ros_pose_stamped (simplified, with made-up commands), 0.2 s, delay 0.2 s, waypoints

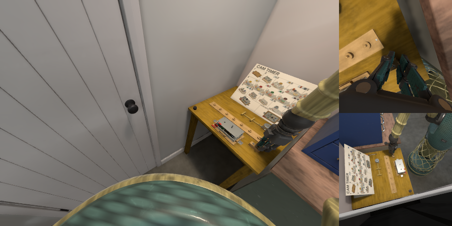R 512 -441 845, 0 -2 -100, -100 6 0, 18. Camera 129 14 1413, 69 12 -72, 17 -98 0
pose: {position: {x: 0.5119, y: -0.4409, z: 0.8446}, orientation: {x: 0.684, y: -0.729, z: 0.009, w: 0.007}}
gripper: {position: 0.0177}

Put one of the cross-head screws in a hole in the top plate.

pose: {position: {x: 0.5117, y: -0.4421, z: 0.8377}, orientation: {x: 0.684, y: -0.729, z: 0.009, w: 0.007}}
